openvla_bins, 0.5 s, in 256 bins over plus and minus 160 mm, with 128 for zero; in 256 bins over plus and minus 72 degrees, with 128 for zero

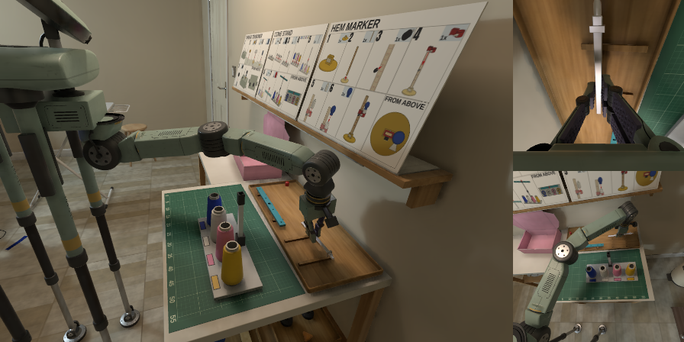R 173 185 753, 7 78 62, -95 25 -20, 9. Base. Camera 549, 4 -90 -43

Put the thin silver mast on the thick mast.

83 68 97 84 143 117 1 128 128 128
